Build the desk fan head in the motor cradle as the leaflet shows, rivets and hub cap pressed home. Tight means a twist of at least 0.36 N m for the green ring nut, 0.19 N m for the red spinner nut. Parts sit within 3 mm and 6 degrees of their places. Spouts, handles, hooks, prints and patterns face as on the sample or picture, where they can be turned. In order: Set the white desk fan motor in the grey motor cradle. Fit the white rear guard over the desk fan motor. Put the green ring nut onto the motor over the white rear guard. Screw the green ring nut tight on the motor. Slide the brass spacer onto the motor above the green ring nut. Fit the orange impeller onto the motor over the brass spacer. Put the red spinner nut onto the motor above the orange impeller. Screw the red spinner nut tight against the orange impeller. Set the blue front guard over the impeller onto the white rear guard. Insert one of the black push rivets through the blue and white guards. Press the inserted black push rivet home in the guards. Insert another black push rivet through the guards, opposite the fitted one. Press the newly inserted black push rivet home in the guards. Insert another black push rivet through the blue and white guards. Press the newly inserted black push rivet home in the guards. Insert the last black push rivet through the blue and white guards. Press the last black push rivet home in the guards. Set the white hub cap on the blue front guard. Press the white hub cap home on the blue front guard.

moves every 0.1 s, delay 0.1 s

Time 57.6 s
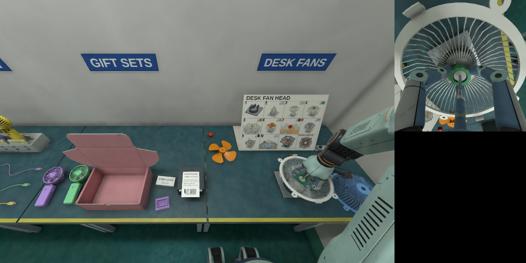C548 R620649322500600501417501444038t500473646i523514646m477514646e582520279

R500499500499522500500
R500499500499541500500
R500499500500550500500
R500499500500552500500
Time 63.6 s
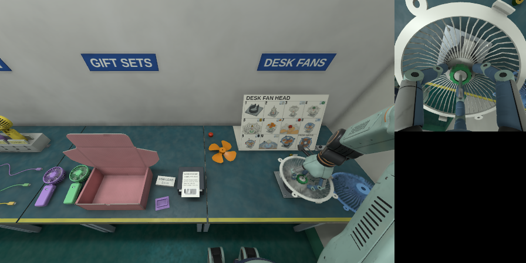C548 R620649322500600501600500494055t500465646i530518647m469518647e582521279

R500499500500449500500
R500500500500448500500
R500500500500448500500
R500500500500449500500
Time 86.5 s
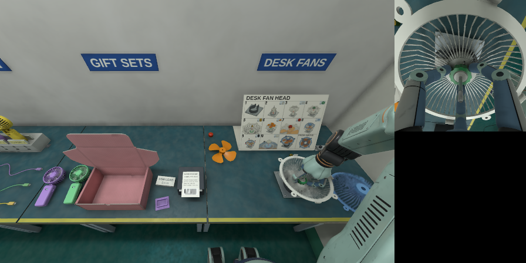C548 R620650322500600501467501406044t500471647i528512646m475516646e582521279

Ri502504501
Rt500499500
Rt500501500m500499500
Rt500501500i499500500
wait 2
R500496500t500512500i489494500m509495501
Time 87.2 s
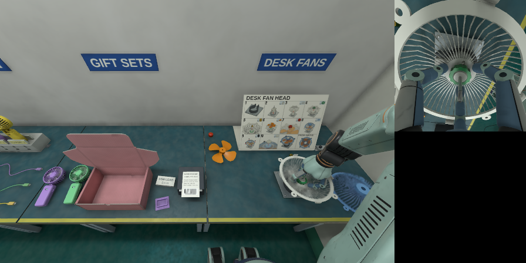C548 R620650322500600501467501406054t500465647i531517647m470517646e582521279

R500491500
R500482500t500505500i493496500m507496500
R500473501t500506497i491495496m508495496
R501465502500499500500t500508497i491495496m509495496
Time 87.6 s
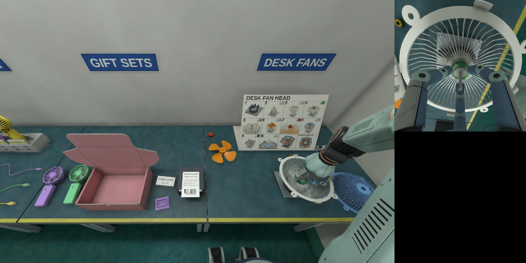C548 R620645322500600501467501406035t500474647i522512647m478513647e581519277

R502464505500498500500t500509498i491495497m508495497
R506473515499494500500t500502500i497498500m503499500
R511484527499489500500t500510495i486492493m514492493
R516497540500483500500t500495502i506504503m495503503
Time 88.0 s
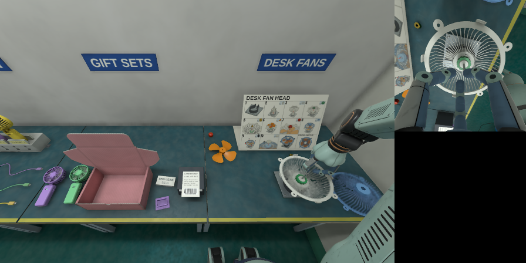C548 R622631327501600501473501404017t500482644i513507644m486508644e577515273

R519508549500479500500
R521513555500477500500
R522516557500476500500
R520522550501476500500
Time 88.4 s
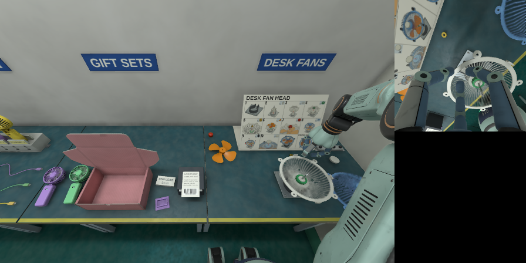C548 R630634348500600500505500400027t500478646i518511646m482511646e584526285

R516528542501476500500
R511537530501476500500
R507544519501478499500
R504543509501483499500
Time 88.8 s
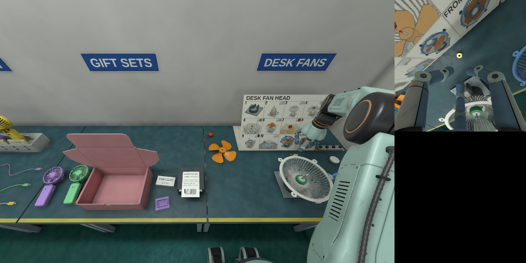C548 R637648364500600500540500408028t500477646i519511647m481511646e593544299

R501536502501488500500
R500525499501493500500
R500514499
hold
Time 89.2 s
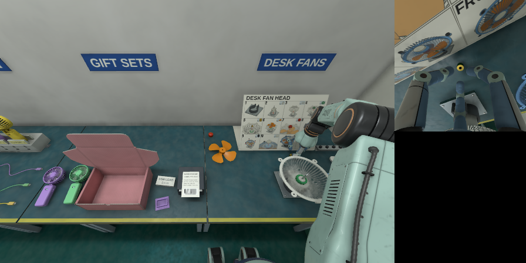C548 R637662366501600500554500416028t500477646i519511647m481511646e595553304

R500501500
hold
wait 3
R500500500500499500500
hold
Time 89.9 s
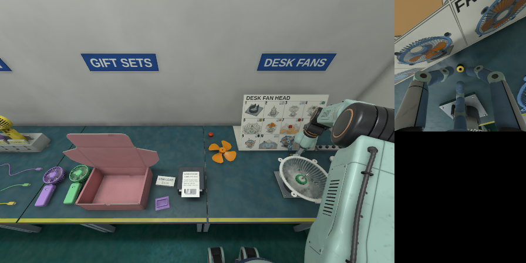C548 R637662366501600501554500416028t500477646i519511647m481511646e596553304

hold
R500505500
R500510500
R500514500
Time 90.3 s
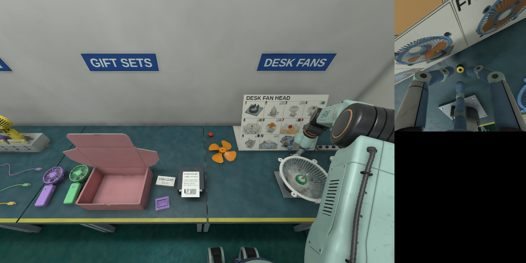C548 R637664366501600500555500416028t500477646i519511647m481511646e596554304

R500516500
R500513500
R500508500
hold
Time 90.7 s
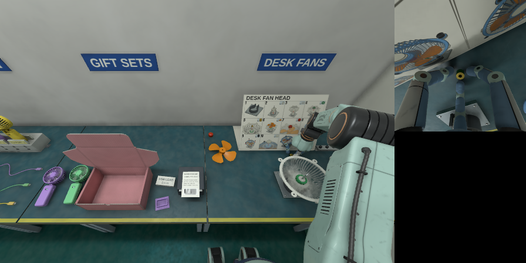C548 R637670366501600500555500416028t500477646i519511647m481511646e597557306

hold
hold
Ri501500500
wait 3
Rt500505500i496498500m504498500
hold
Rt500505500i496497500m504498500
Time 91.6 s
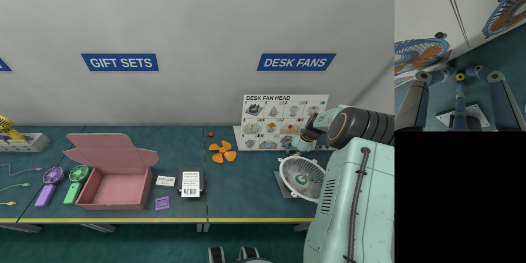C548 R637670366501600501555500416025t500480647i518511647m482510647e597557306

Rt500505500i496497500m504497500
Rt500505500i496497500m504497500
Rt500505500i496498500m504497500
R500501500t500501500i498499500m505498500
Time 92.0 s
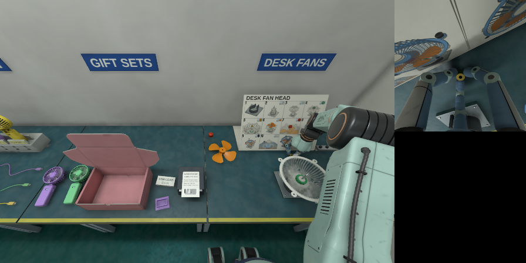C548 R637670366501600501555500416015t500486647i514508647m486508647e597557306

Rt500504498i494497497m506497497
Rt500509495i488493493m512493493
Rt500513492i483490489m516491489
Rt500512493i484491490
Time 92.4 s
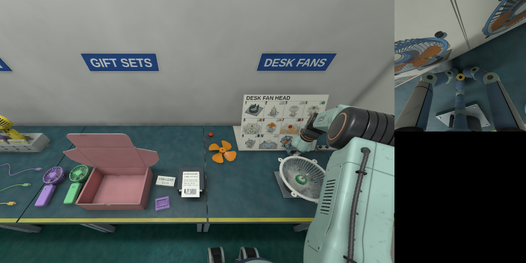C548 R637670366501600500555500416012t500487646i513507646m488507646e597557306

hold
Rt500511495m515491491
hold
hold
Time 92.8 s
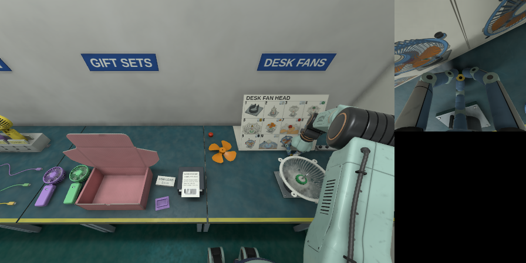C548 R637670366501600500555500416011t500487646i512506646m488507646e597558306

R500496500
R500491500
R500481500i485493492
R500470500
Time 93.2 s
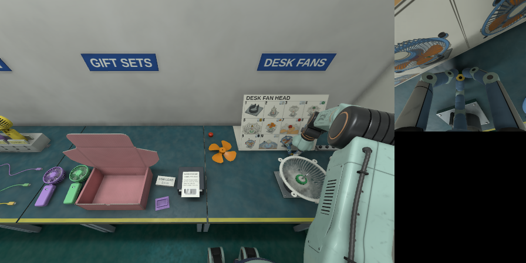C548 R637667366501600500555500416011t500487646i512506646m488507646e597556306

R499457499
R499450496
R496451489
R492456480
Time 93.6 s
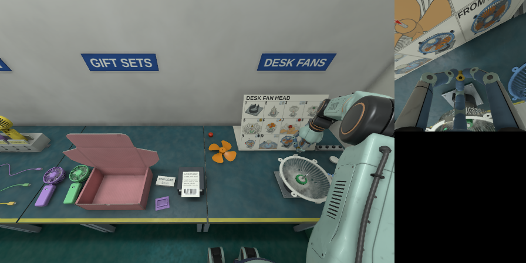C548 R637648364501600501555500416011t500487646i512506646m488507646e594547301

R488464468
R484473458
R481479451
R479482447
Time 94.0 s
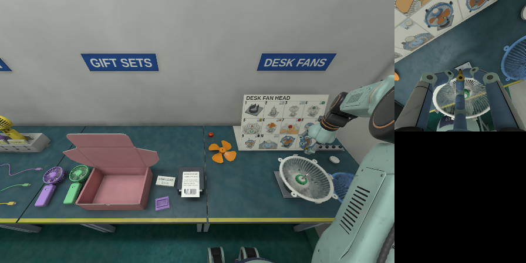C548 R631634349501600501555500416011t500487646i512506646m488507646e587530289

R480486449
R482489453
R486494462
R490499474
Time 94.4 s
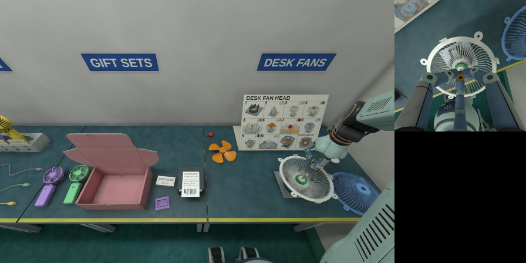C548 R623628328501600501555501416011t500487646i512506646m488507646e577516273

R494503486
R498504494
R500503498
R500502500
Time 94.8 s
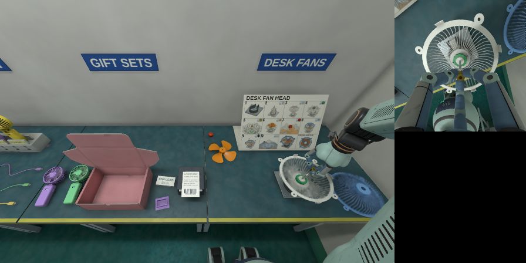C548 R621629322501600501555500416011t500487646i512506646m488507646e574513269

hold
hold
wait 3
R500502500
R499506499
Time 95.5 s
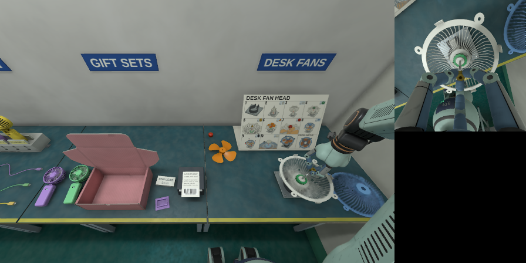C548 R621629322501600500555500416011t500487646i512506646m488507646e575513269

R499510499
R499511500
R499510500
R500508500
